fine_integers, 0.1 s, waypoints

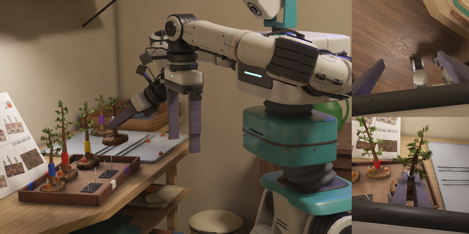R 453 -354 170, 56 -60 -57, -73 -68 0, 13. L 408 165 232, 0 0 -100, 0 -100 0, 128. Base. Camera 853 1406 559, -32 -93 -20, -94 33 -2
45277,-35411,17050,22863,-9908,12022,1283,40801,16517,23198,-31411,-19,-21,12800,0,0,0

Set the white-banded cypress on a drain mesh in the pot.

48800,-28678,18551,24009,-8235,12608,792,40854,16553,23103,-31420,-24,-21,12800,-1,5,-6
